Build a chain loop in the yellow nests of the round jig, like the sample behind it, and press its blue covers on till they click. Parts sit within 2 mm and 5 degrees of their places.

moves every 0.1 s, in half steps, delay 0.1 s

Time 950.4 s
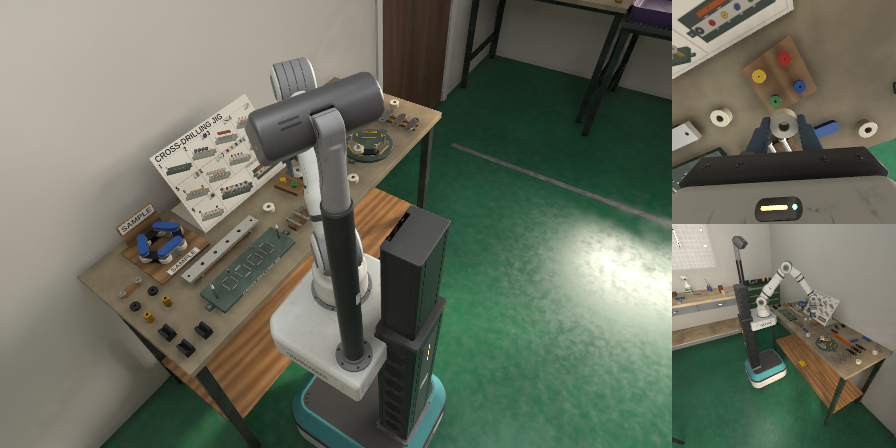C548 R449762548499600500584501554037e466638484

R599500557
R598500559
R598502559
R598500559
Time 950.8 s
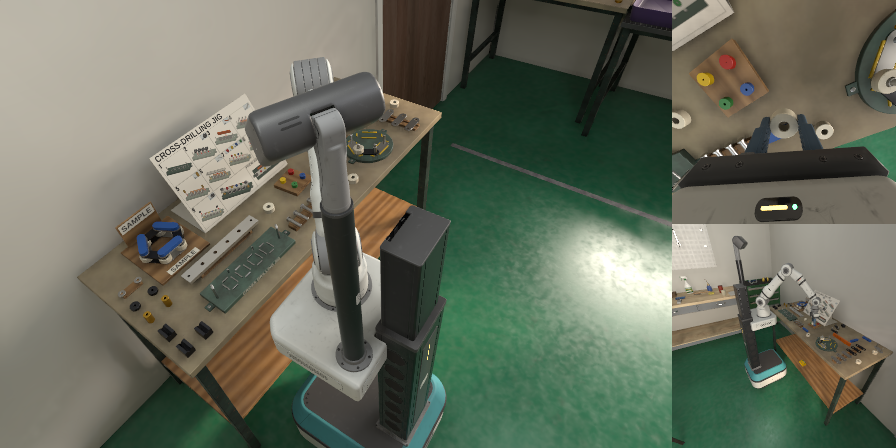C548 R472763561499600500584501554037e476642490

R599500557
R599500557
R598502559
R596502558
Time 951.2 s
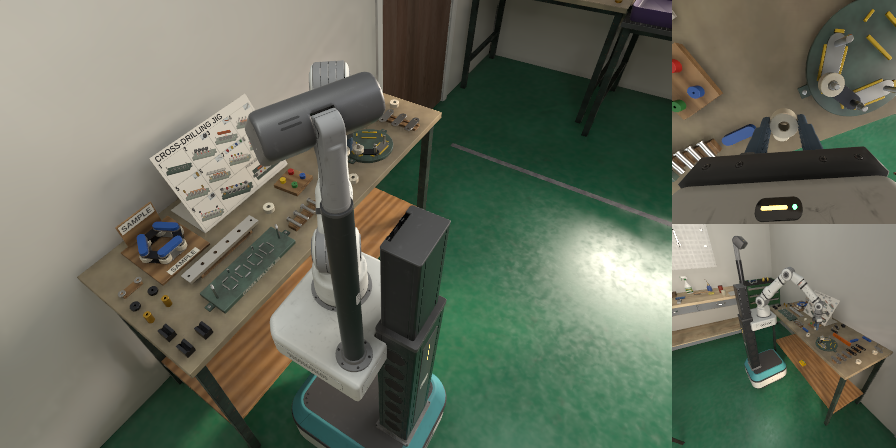C548 R490763572499600500584501554037e486649497

R595502556
R586500551
R575500543
R557500534
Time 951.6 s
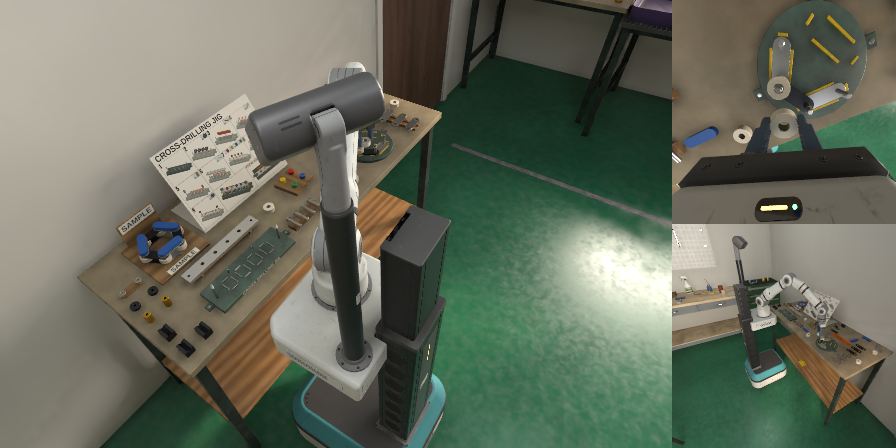C548 R508763583499600500584501554037e495658503

R541500525
R522504513
R507508504
hold
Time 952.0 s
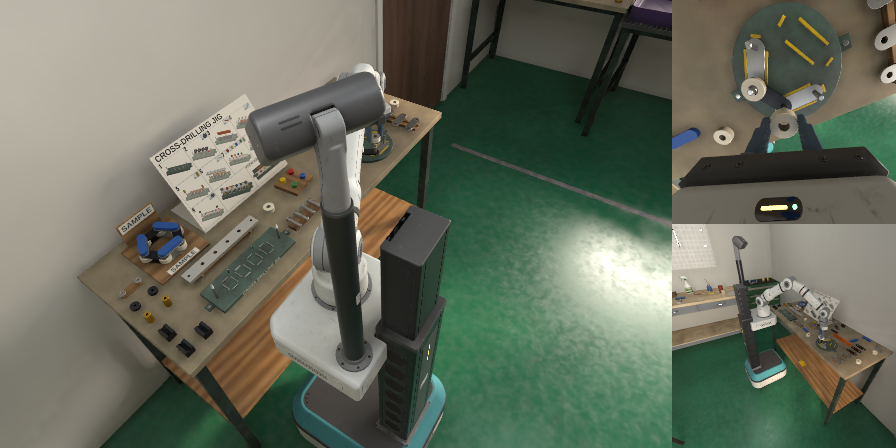C548 R513764586499600500584500554037e498662505

hold
hold
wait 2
R499520502
R501536503
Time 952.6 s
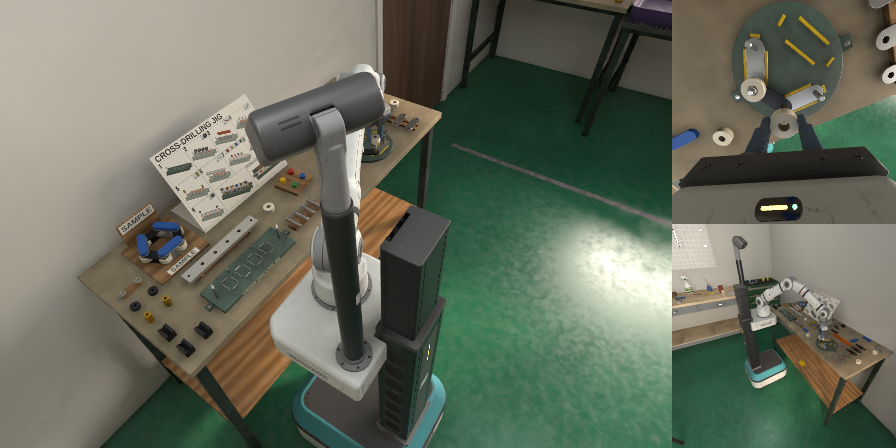C548 R513764586499600501584500554037e498662505

R501540503500498500500
R502530501
R501524498
R500526500
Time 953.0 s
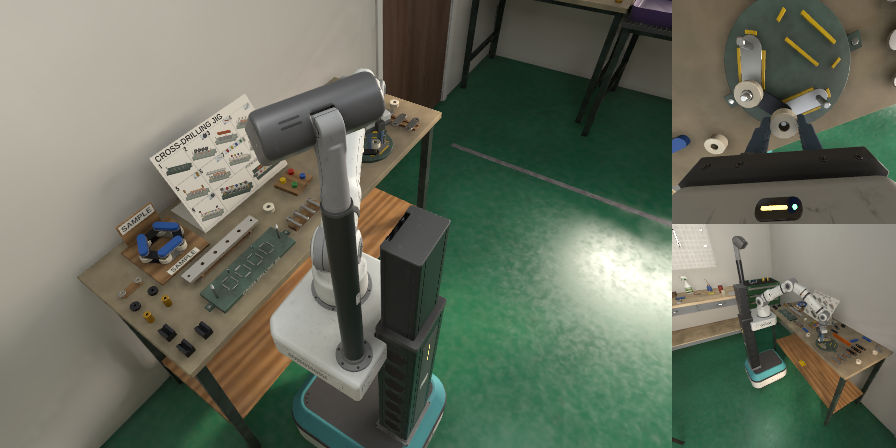C548 R513772586499600501584500555037e499666508

R500528500
R500526500
R500514500
hold
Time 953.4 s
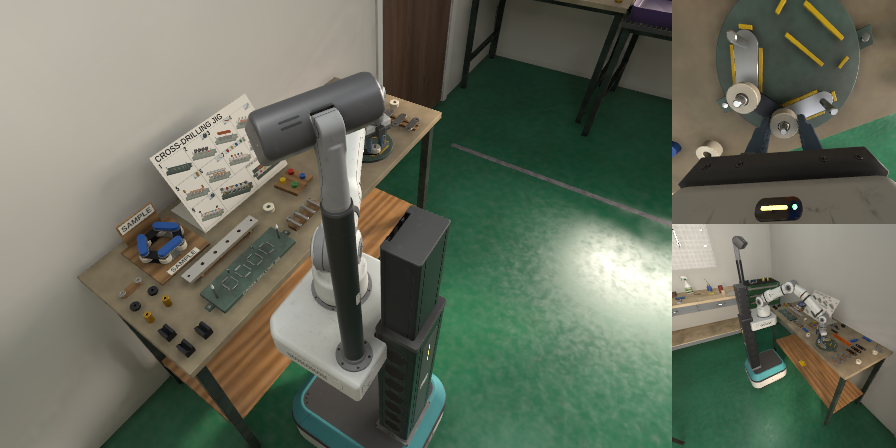C548 R513777586499600500584500555037e499668509

hold
R498500499500500500511
hold
R500500500
hold
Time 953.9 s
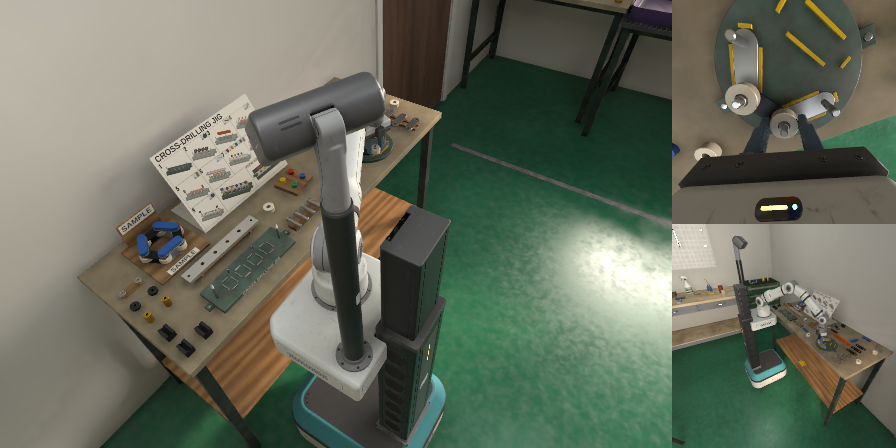C548 R513777586499600501584500555048e499668509

hold
hold
R500468500
R498434499
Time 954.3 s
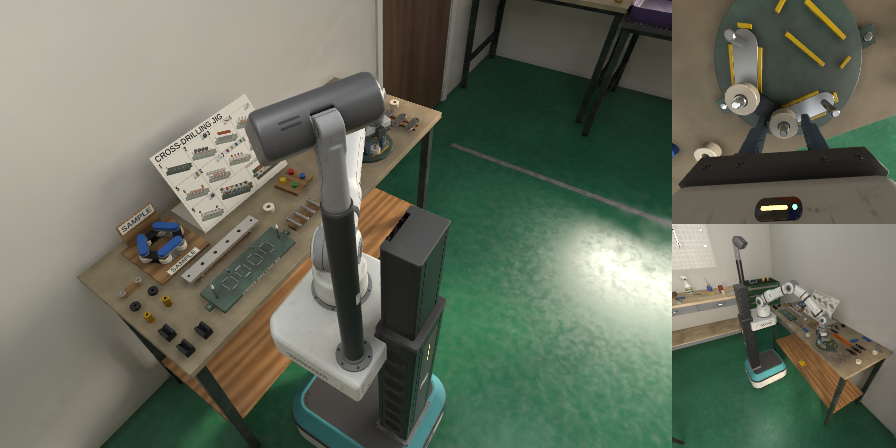C548 R513773587499600501584500555048e499668508

R488406492
R474404481500500500539
R450420466
R426442450500498500500
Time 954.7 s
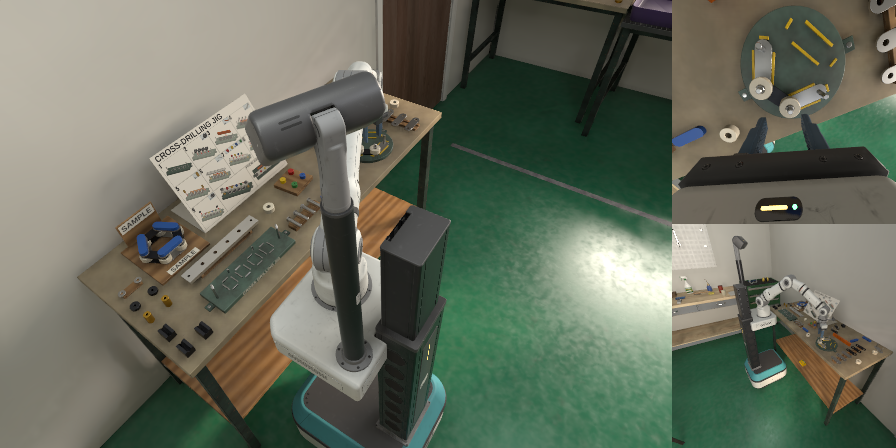C548 R508757583499600501584500555048e495655501

R410470443500496500500
R406486438
R406494438497496501500
R406494438
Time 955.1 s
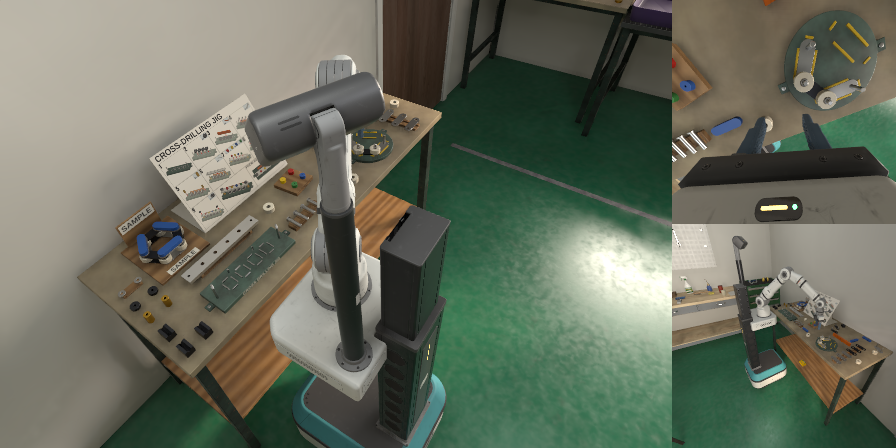C548 R489753570500600501583500557061e486644492

R406494438499496502500
R404494437
R404492437500496500500
R406494438
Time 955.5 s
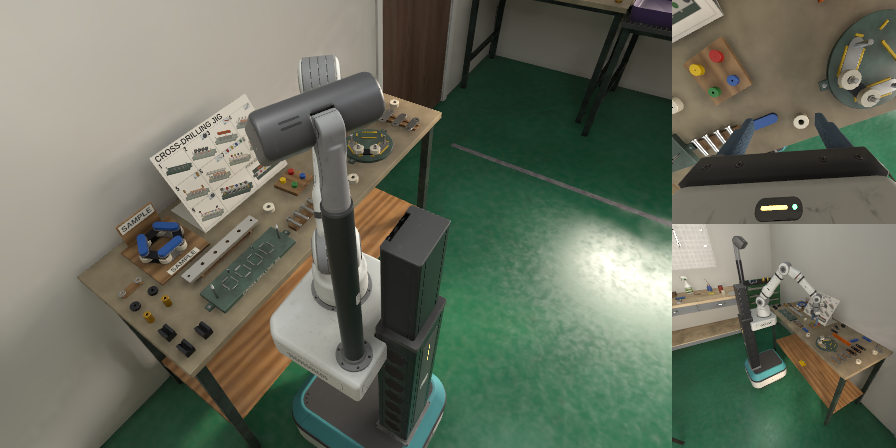C548 R469752557500600501581500558087e477636483

R406494438
R406494438499496502500
R404494437
R404494437499496502500
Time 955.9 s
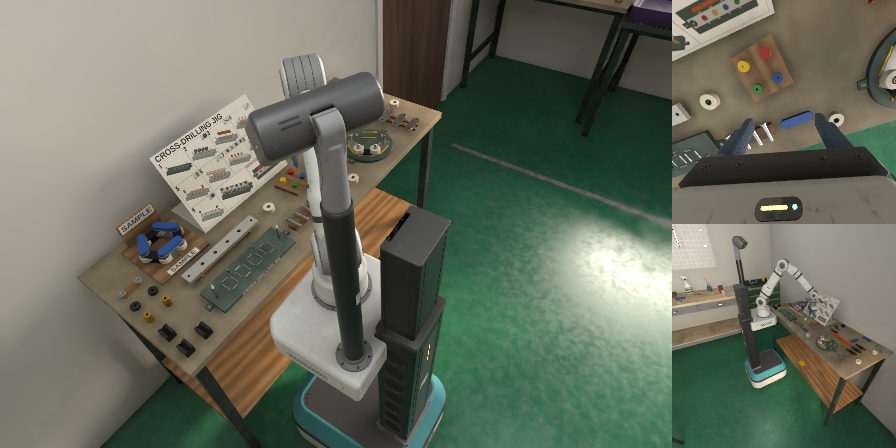C548 R447750543500600501580500560087e468632475

R406494438
R407492439498498499500
R413494442498496499500
R422496450
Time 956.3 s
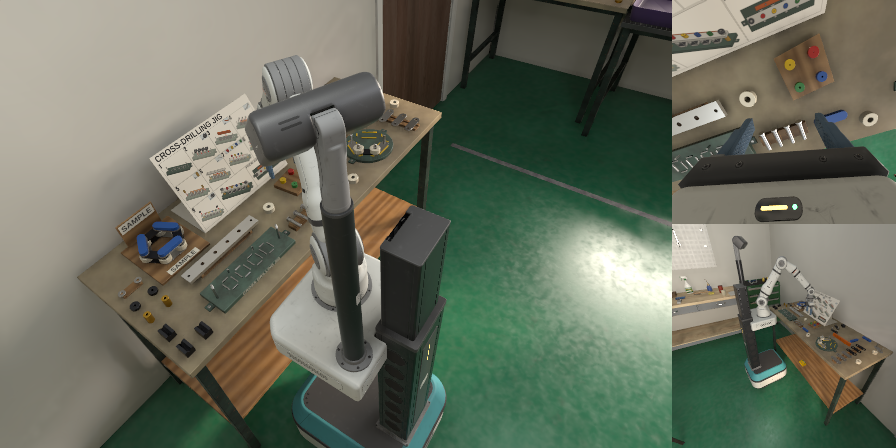C548 R429749530500600500578500562087e461629468

R442496463499498502500
R465498476
R484498488
hold
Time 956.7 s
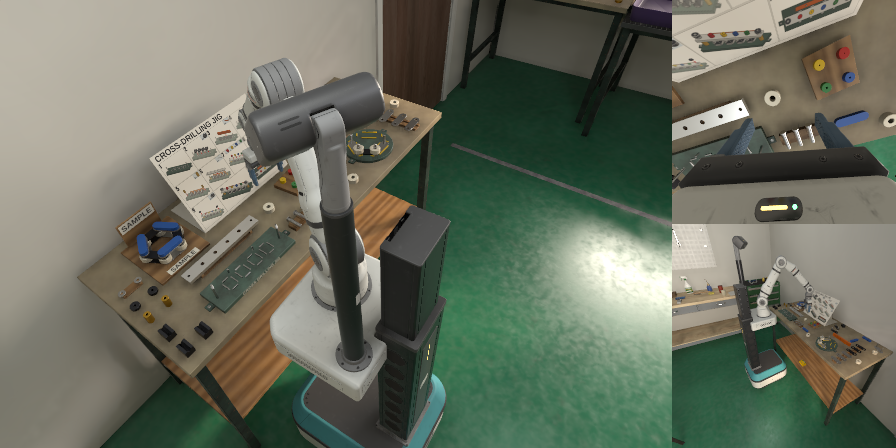C548 R422749526500600500578500563087e457629465

hold
hold
B499500499
B494500496
B488500491
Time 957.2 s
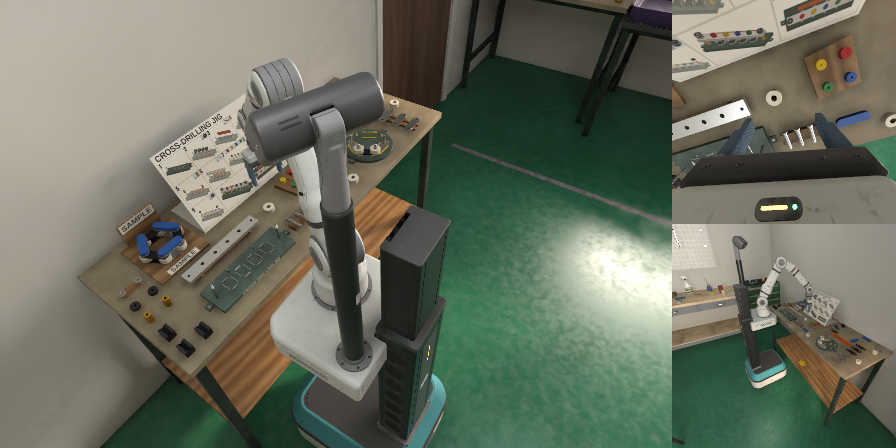C548 R423749526500600500578500563087e458629465

B481500484
B474501476
B468500469
R504500502 B463500464
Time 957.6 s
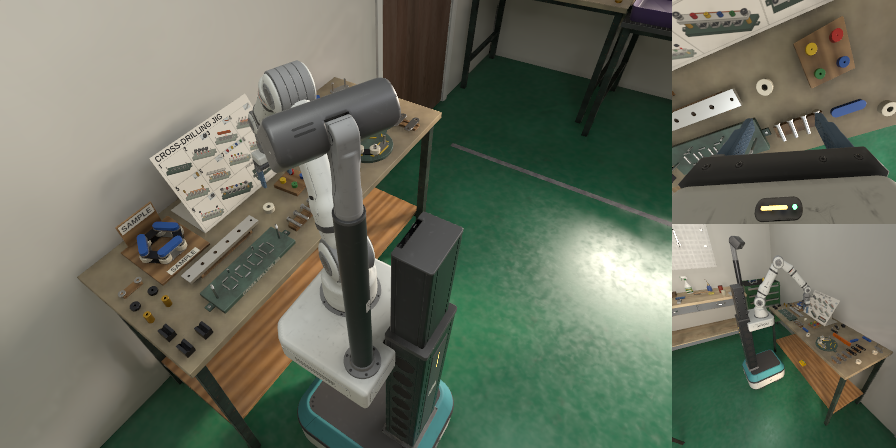C548 R437749521500600500580500560087e468629460

B457501457
R502500501 B451501449
B447501446
B445501441
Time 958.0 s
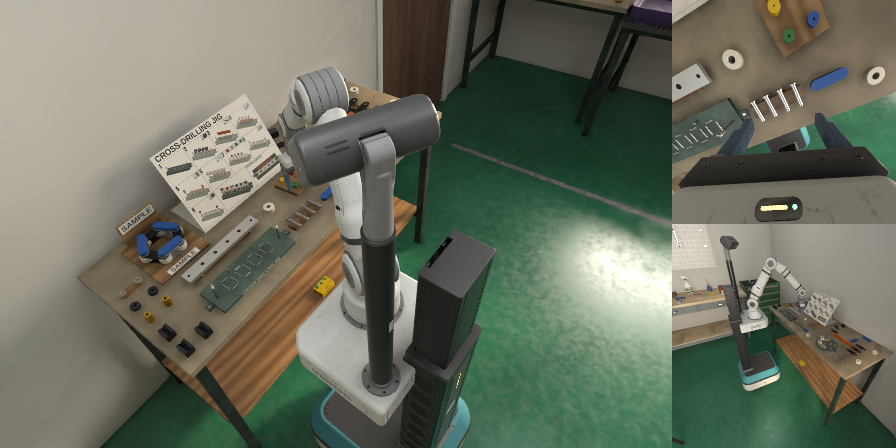C548 R459749514499600500584500554087e487629450

B442502434
R502500501 B439503431
B438503429
B438504427
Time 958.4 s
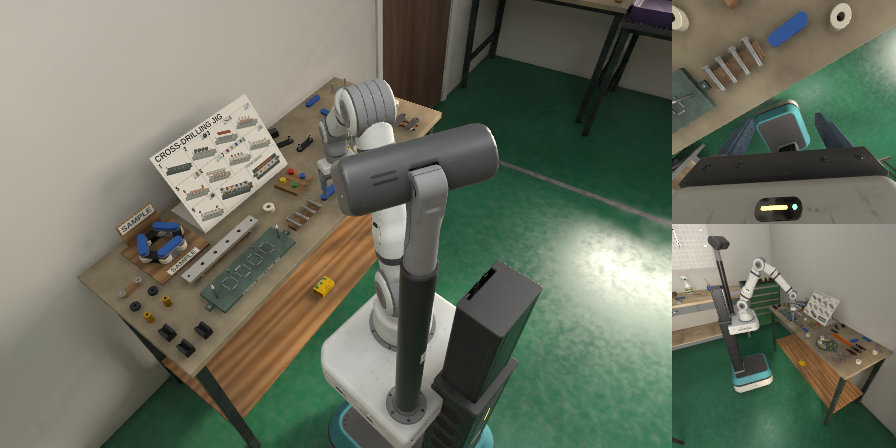C548 R490749503499600500590500544087e511629436

B438505425
B438506426
B440506429
B443506430
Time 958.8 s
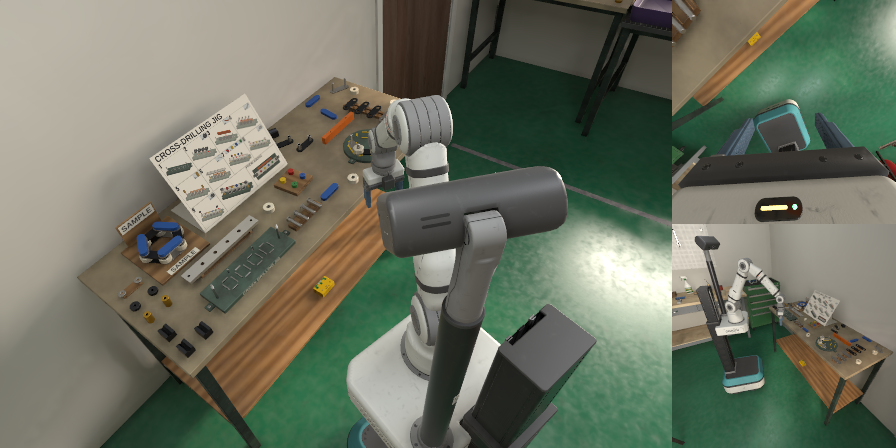C548 R523749487499600500595500531087e534629418

B446507435
B449507442
R498500499 B454506449
B459506456
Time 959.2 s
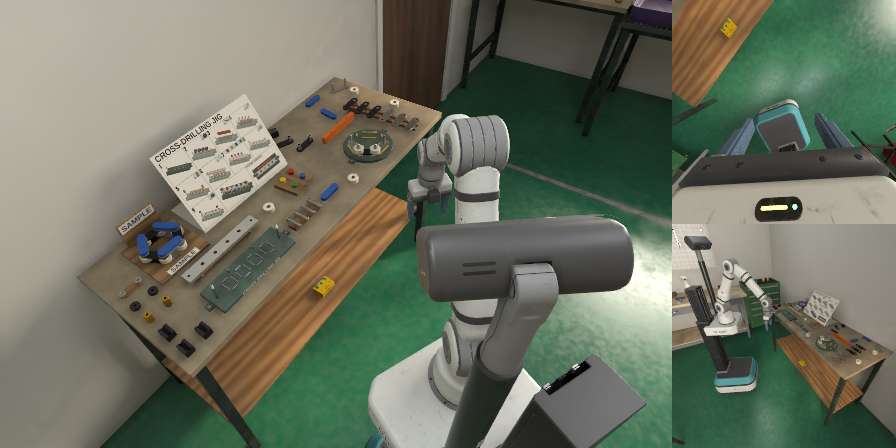C548 R554749470499600500599501517087e554629402

B465506463
B471506472
R497500501 B477506482
B483505490
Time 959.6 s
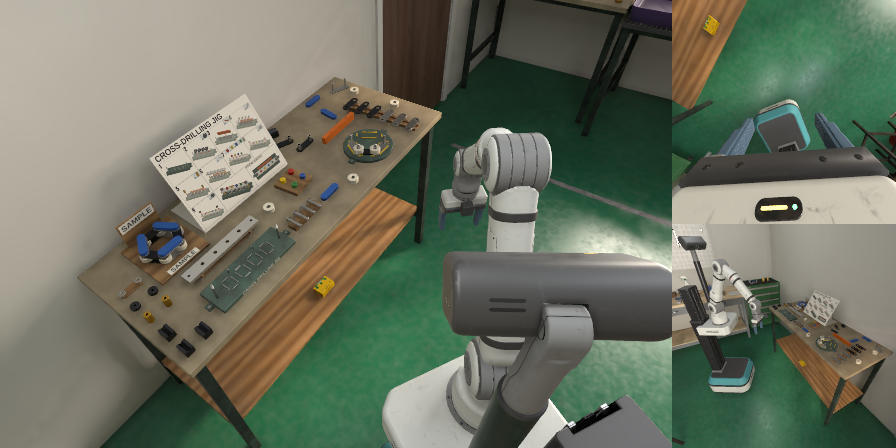C548 R569749461499600500600501510087e565629391

B490505496
hold
B501505496
B504505488
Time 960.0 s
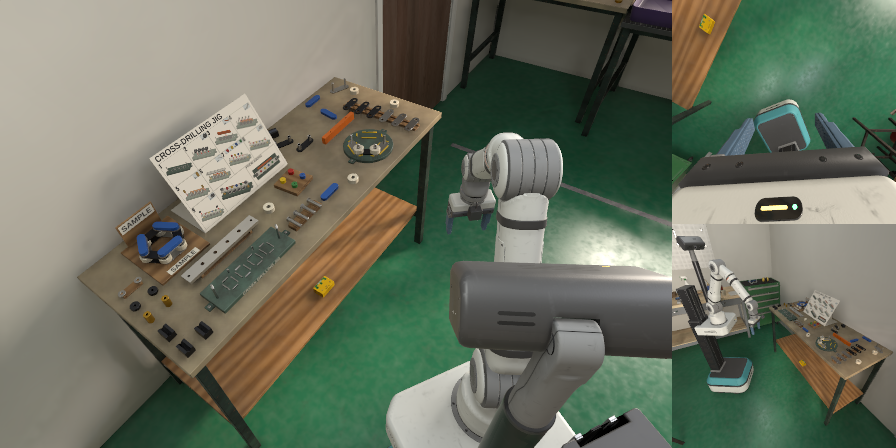C548 R570749459499600500600501509087e566629389

B506505476
B508505462
B510504448
R502500501 B513504435
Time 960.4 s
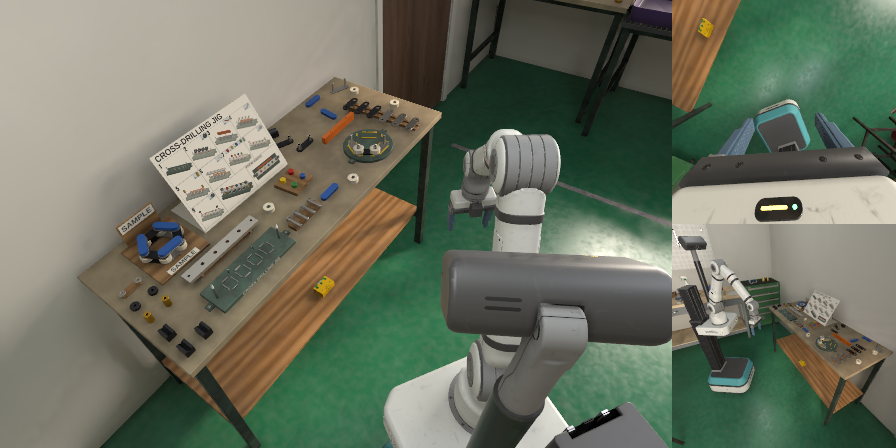C548 R575749463500600500600500504087e567629393

B516503422
R502502501 B518501410
R503502499 B521500398
R503500499 B523498389
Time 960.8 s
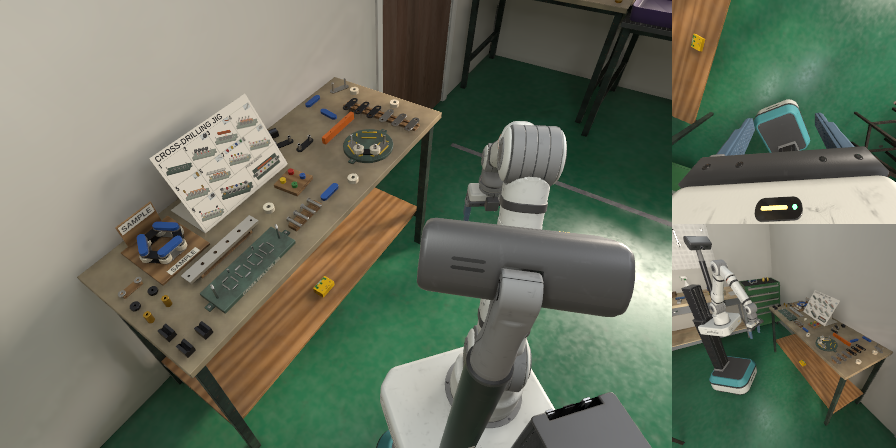C548 R592749467500600500599500489087e573629399

B525496382
R502500501 B527494376
B529492374
B530489376
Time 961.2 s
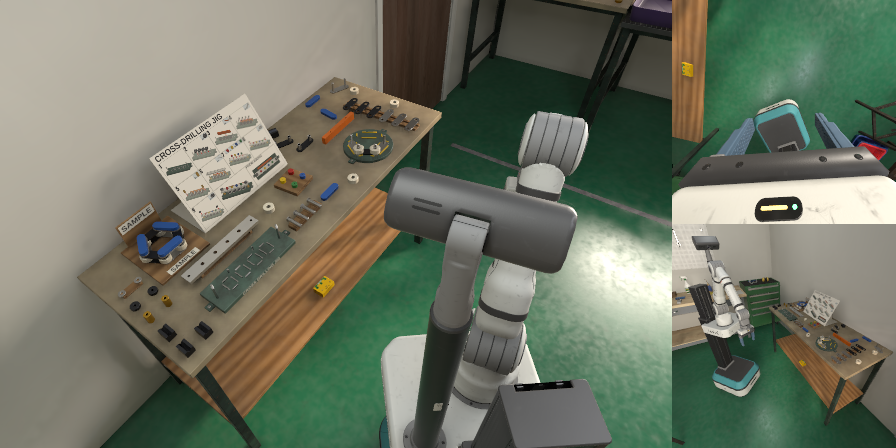C548 R617749467500600500595500468087e585629405

B531487379
B531486385
B532482395
B531480402
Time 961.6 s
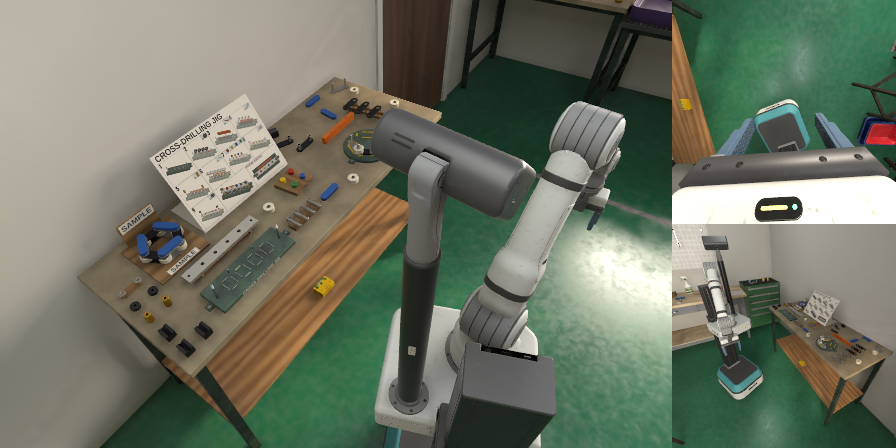C548 R651748460500600501582500442087e602629409

B528480402
B527476409
B527471421
B523473422
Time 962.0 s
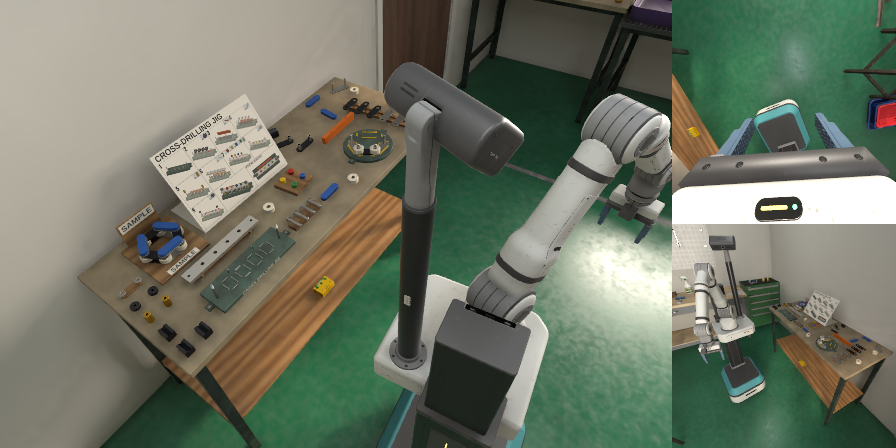C548 R678749447499600500564501423087e617629411

B522470426
B522465441
R508506502 B518466443
B515465445
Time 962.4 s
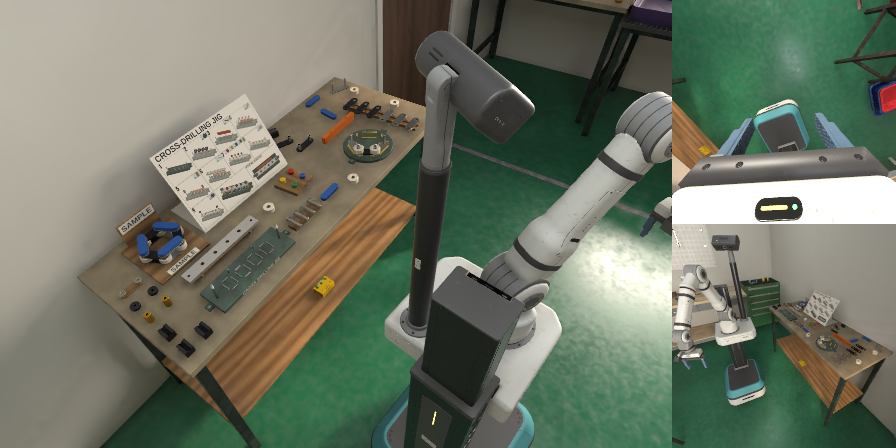C548 R696749431499600500546501411087e629629409

B515461457
B514460463
R502502501 B513460468
B512459478
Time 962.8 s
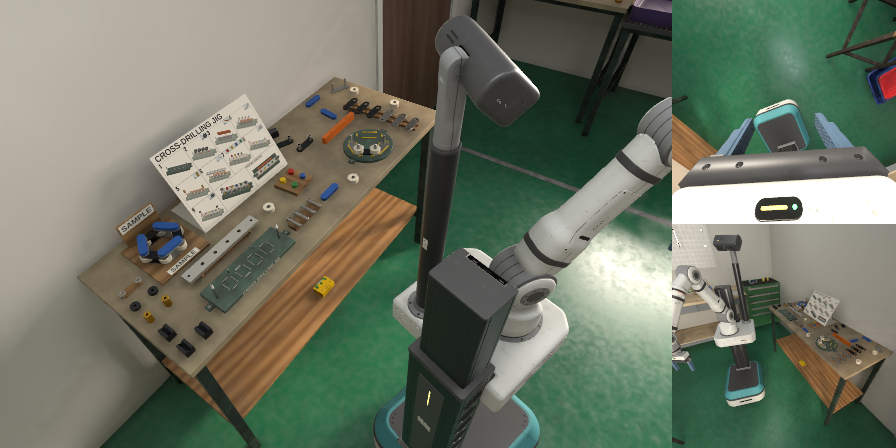C548 R705749419500600501533500406087e636629406

R499500502 B511457488
B509457496
R497498501
hold
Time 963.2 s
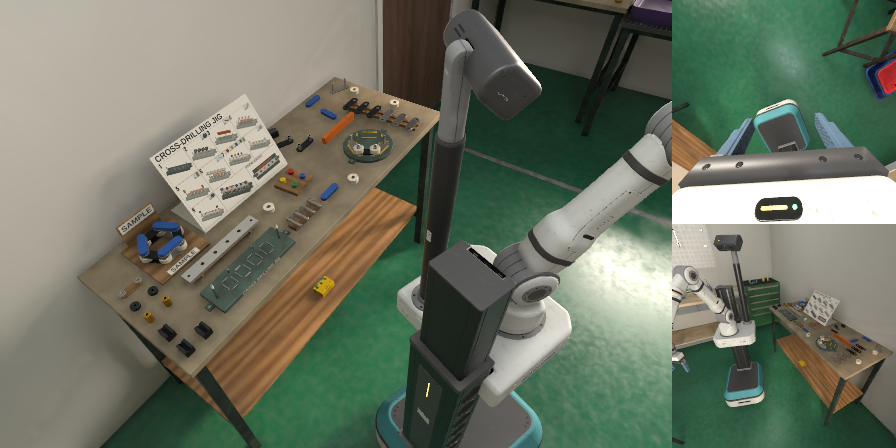C548 R707749417500600501531500405087e638629406

hold
hold
hold
hold
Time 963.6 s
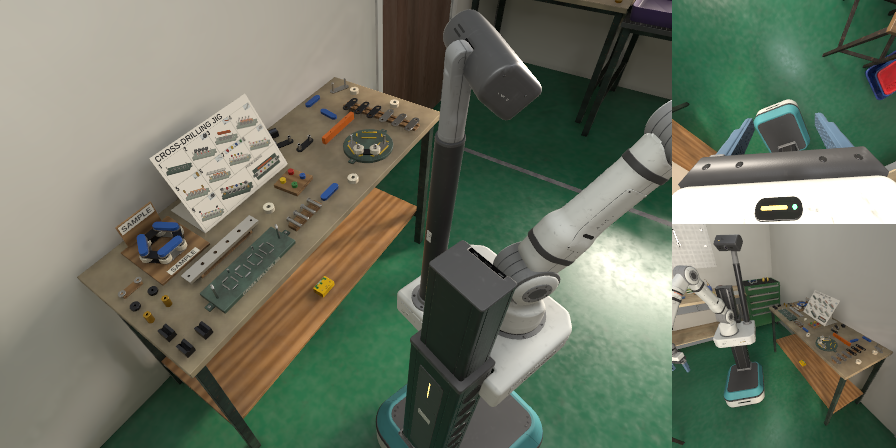C548 R707749418500600500532500405087e638629406

B500500500
B502500502
B506500506
B512500517
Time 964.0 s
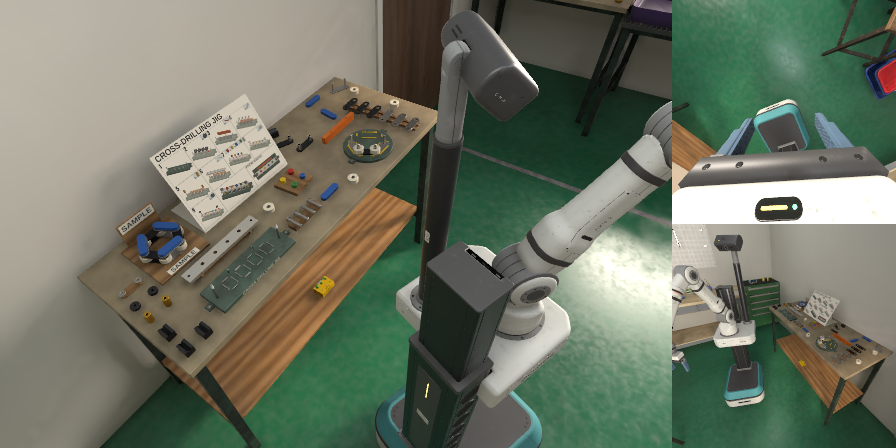C548 R707748417500600501531501405087e638629406

B515500525
R499500502 B518500533
B520501541
B523502549
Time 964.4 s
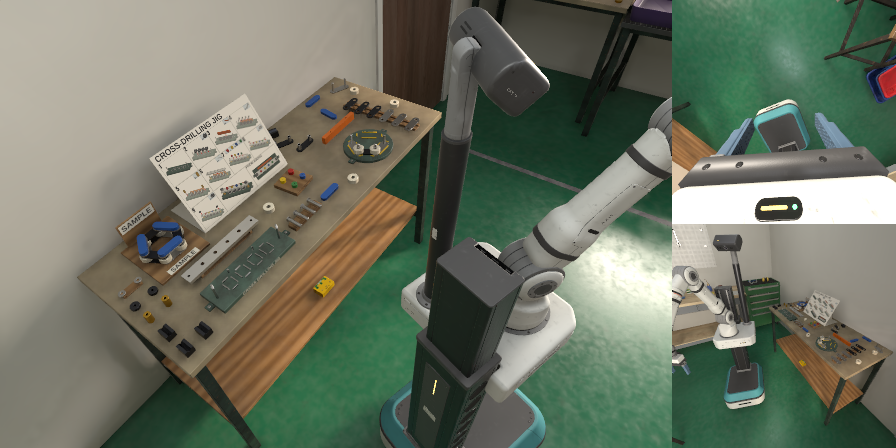C548 R712749428500600501535501406087e642629412

B527502557
B530503564
R501500503 B533505570
B535506576
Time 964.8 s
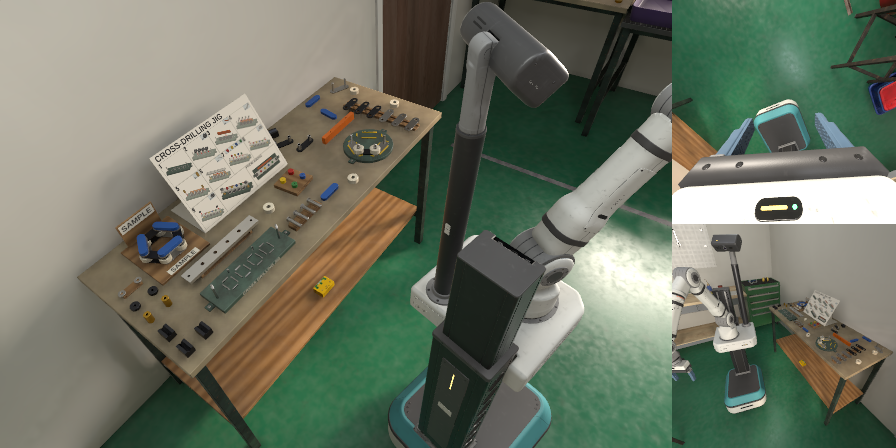C548 R716749447500600501544501410087e649629426

R499500502 B539507578
B541508579
B544510580
B546511581
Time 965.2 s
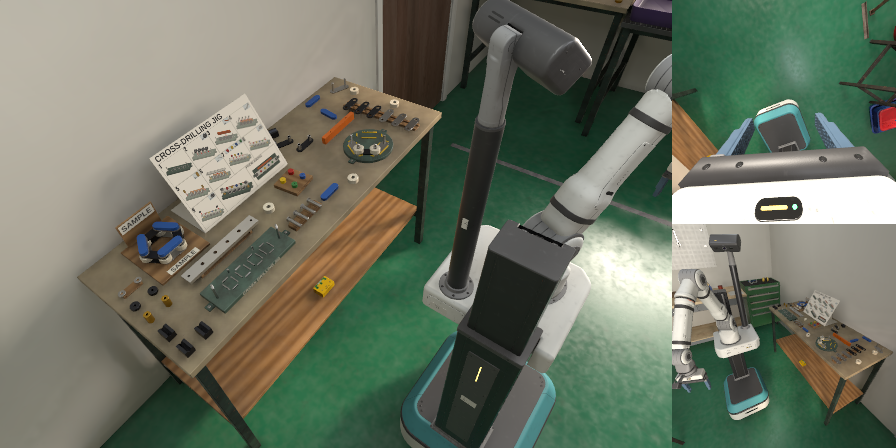C548 R717749482500600501561501420087e655629448

B549513577
B550513575
B551515574
B553517576
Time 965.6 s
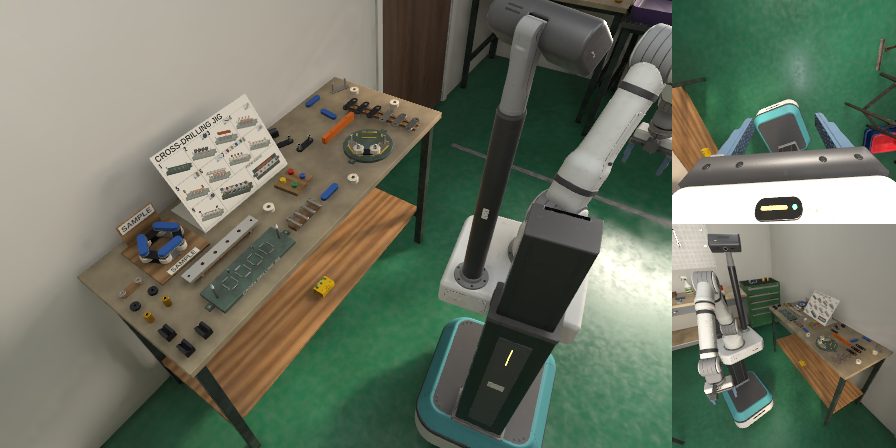C548 R711749522500600501576501435087e658629476

B553518579
B554520581
B557523580
B558524581
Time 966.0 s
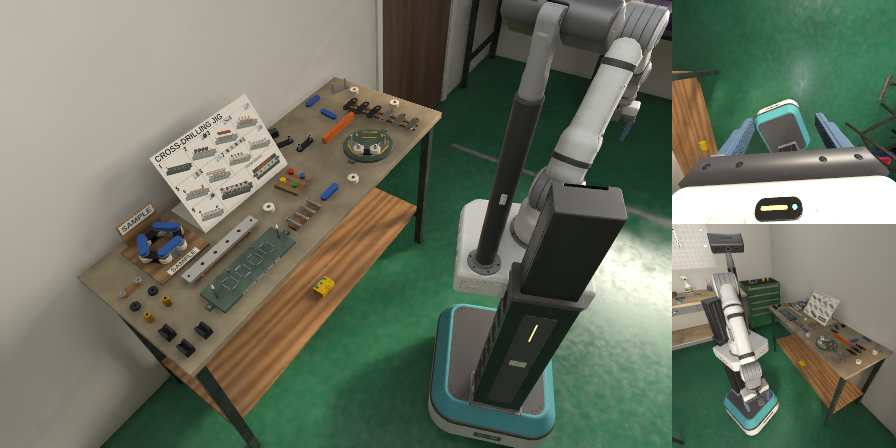C548 R696749563500600501588501453087e655629506

B557524584
R503498495 B560528580
B562530576
B559529581
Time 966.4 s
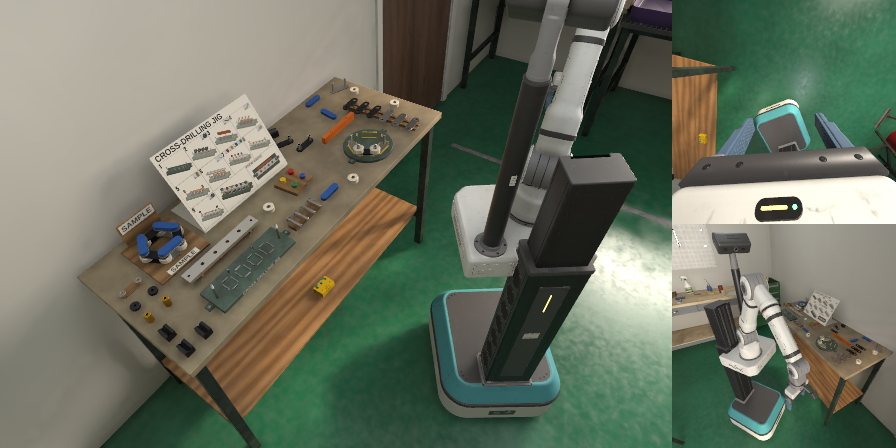C548 R671749601500600500597500475087e645629536

B560532581
B560535572
B556534573
B553535572
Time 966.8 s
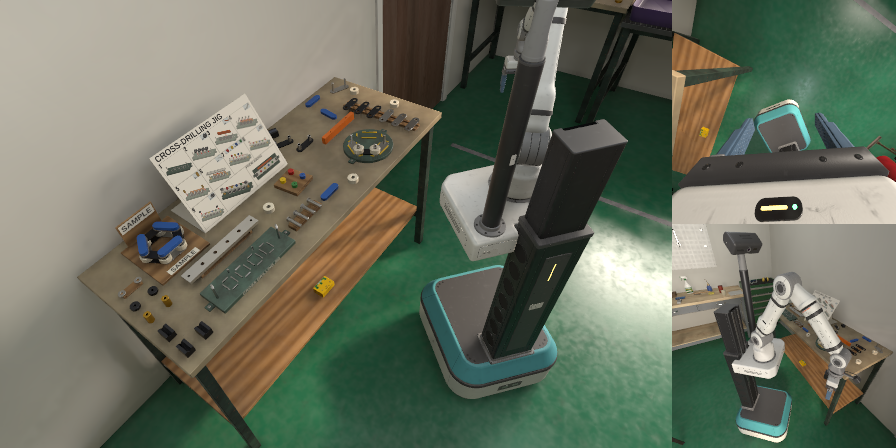C548 R639749633500600500600500499087e628629563

B553539560
B550540562
B547540566
B545543560
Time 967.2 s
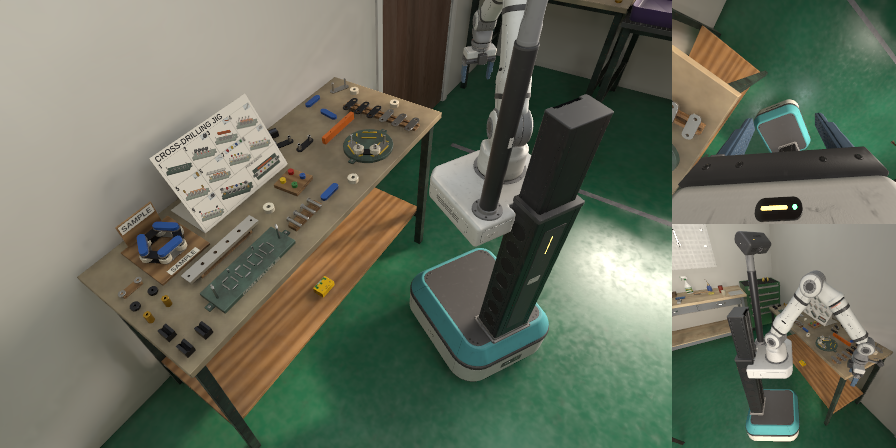C548 R609749654499600500599501517087e610629584

R496500500 B542545556
B538545557
B536547550
B533549542
